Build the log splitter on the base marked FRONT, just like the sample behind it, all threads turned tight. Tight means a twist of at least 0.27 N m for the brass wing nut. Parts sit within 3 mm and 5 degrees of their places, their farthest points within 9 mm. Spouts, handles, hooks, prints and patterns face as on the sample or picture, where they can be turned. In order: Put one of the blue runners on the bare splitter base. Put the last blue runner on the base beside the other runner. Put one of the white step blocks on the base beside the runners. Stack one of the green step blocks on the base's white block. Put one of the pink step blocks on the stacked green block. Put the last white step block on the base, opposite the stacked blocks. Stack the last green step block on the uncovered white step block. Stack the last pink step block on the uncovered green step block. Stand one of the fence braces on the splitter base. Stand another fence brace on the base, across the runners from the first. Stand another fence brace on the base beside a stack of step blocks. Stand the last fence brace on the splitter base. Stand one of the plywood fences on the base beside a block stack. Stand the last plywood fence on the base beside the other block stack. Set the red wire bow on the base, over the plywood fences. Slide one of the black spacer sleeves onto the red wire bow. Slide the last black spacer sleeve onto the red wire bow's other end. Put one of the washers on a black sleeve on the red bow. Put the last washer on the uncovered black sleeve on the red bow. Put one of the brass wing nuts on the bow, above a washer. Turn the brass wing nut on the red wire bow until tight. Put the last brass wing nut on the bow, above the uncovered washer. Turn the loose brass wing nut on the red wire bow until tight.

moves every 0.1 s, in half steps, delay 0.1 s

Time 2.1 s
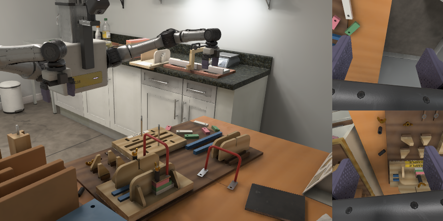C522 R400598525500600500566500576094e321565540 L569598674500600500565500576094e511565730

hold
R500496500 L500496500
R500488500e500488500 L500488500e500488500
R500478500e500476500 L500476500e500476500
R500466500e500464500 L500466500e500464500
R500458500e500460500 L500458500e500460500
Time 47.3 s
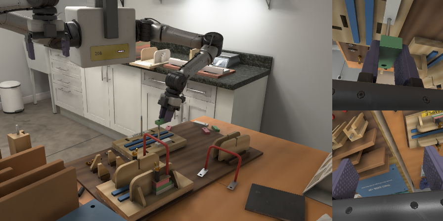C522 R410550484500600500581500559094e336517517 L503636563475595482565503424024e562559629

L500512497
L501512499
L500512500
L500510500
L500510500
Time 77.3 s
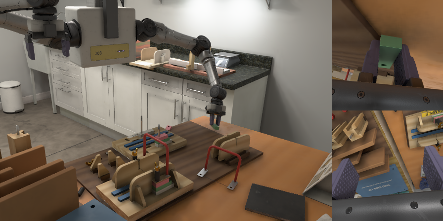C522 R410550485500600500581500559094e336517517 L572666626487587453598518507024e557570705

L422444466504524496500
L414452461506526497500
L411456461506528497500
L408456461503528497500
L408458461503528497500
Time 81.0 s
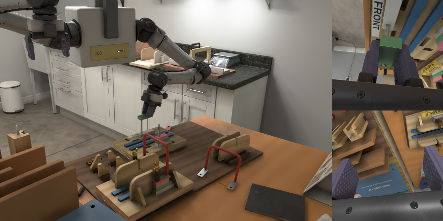C522 R410550484500600500581500559094e336517517 L482640587474595483565504424024e552601653

L501512499
L500510500
hold
hold
hold
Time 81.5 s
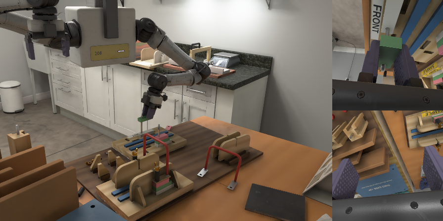C522 R410550484500600500581500559094e336517517 L482642587474595483565504424024e551602654

L500510500494500500500
L501522501490500502500
L500538503493500502500
L500548500496500502500
L500554500
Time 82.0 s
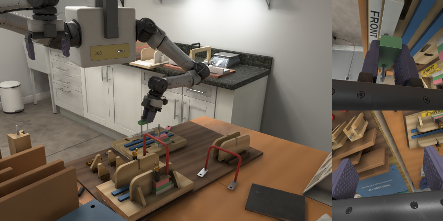C522 R410550484500600500581500559094e336517517 L482649588473594478565501424024e550604658

L500554500
L499542501
L500526500
L500512500
hold
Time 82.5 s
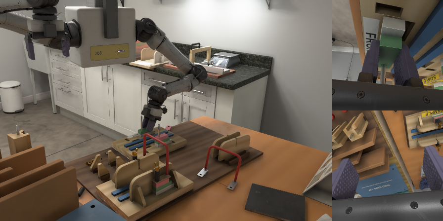C522 R410550484500600500581500559094e336517517 L482659588473594477565500424024e548607660

hold
L500500500500500500510
L500500500500500500509
hold
hold
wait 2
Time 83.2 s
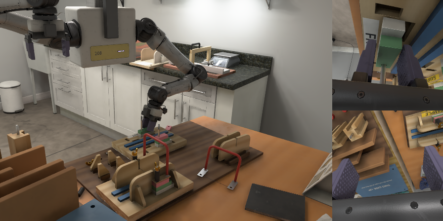C522 R410550484500600500581500559094e336517517 L482659588473594477565500424033e548607660

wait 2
L500482500
L504466504501498499500
L523460522508486491500
L544466544516472482500
L560488562523462478500e519476532
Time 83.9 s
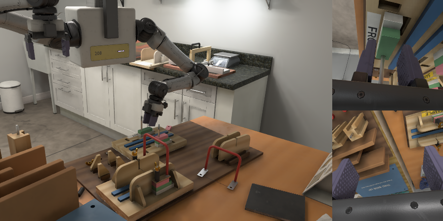C522 R410550484500600500581500559094e336517517 L487651592481596481573500431033e550604662

L569512570528456479500
L570526574530454479500
L568532574533454482500
L560540567531460485500
L551548556527466489500
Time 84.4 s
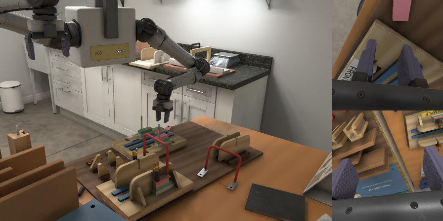C522 R410550484500600500581500559094e336517517 L505658611502600505594500465033e553599673

L531546537517478494500
L513536518508490497500
L502520504
hold
L501500499
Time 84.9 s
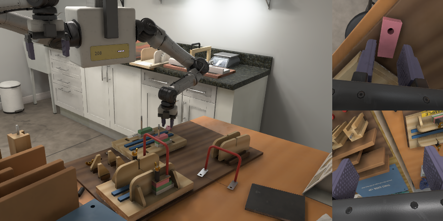C522 R410550484500600500581500559094e336517517 L509666616504599513597500475033e552600675

hold
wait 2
L500514500
L500526500
L499532501
L499528501
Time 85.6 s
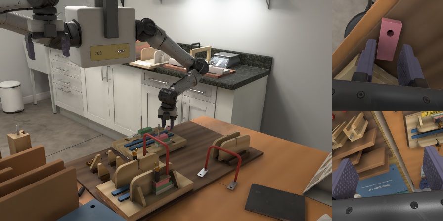C522 R410550484500600500581500559094e336517517 L509669616504599513597500475033e551602675

L500516500
hold
hold
L500500500500500500467
hold
hold
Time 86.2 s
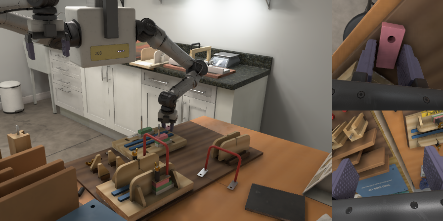C522 R410550484500600500581500559094e336517517 L509672616504599513597500475033e550602675

hold
hold
hold
hold
hold
L500480500
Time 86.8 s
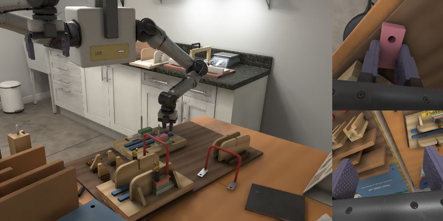C522 R410550484500600500581500559094e336517517 L509672616504599513597500475024e550603675

L500458500
L501428499500502500500
L497408497500510500500e525466493
L493400490500530500500
L488406486500552500500
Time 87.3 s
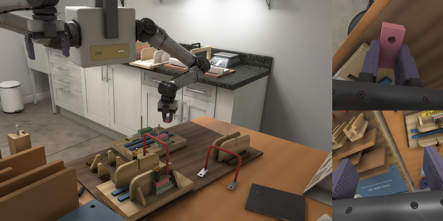C522 R410550485500600500581500559094e336517517 L508653615505599512594499465024e555596674

L482428481500570500500
L481452477500582500500
L479470475500586500500
L479480475500584500500
L478486474500584500500
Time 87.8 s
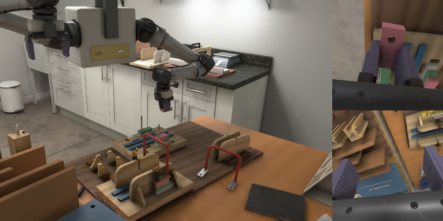C522 R410550484500600500581500559094e336517517 L503640609512599505547499412024e558592662

L478488474500584500500
L478488474499584501500
L479486475499584501500e509476461
L478486477499584501500
L477486475499584501500
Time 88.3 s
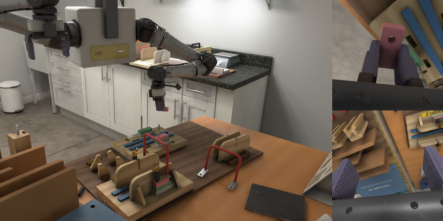C522 R410550484500600500581500559094e336517517 L497636603511599495472498404024e560588651

L477488475499586501500
L477486475500586500500
L478486477501584501500
L477486475501584501500
L477488478501584501500
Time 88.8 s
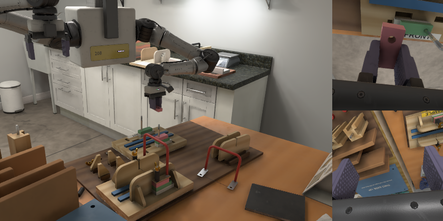C522 R410550484500600500581500559094e336517517 L491633596503599489412498453024e561581641

L475488477499584501500
L475486477499586501500
L477486478501586501500
L477486478501584501500
L477490478501584501500
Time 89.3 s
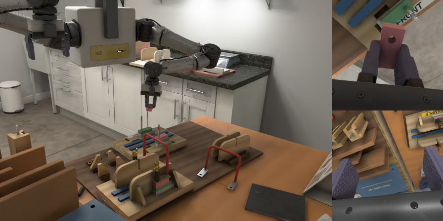C522 R410550484500600500581500559094e336517517 L485629590493599490404497529024e560572631

L478500480500582500500
L481510482500576500500
L487524488500552500500
L493532493500528500500
L497522500
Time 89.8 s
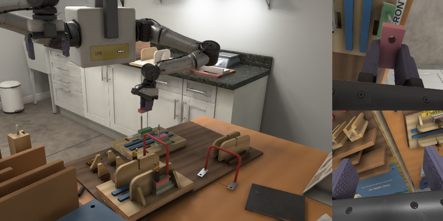C522 R410550484500600500581500559094e336517517 L480633586489599496434496575024e557569622

L500508500
hold
hold
hold
L500504500
L500508500
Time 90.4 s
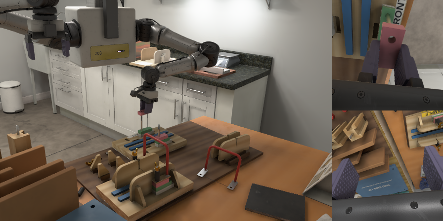C522 R410550484500600500581500559094e336517517 L480635586489599496435496576024e557570622

L500512500
L500512500
L500512500
L501512499
L500512497
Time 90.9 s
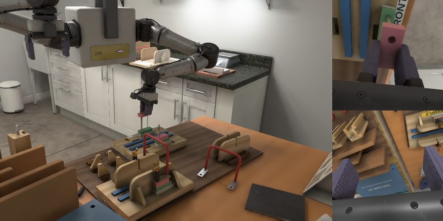C522 R410550484500600500581500559094e336517517 L480638586489599496435496576024e557572623

L500510497
L501510499500500500500
L501512499
L501512499500500500500
L500510497
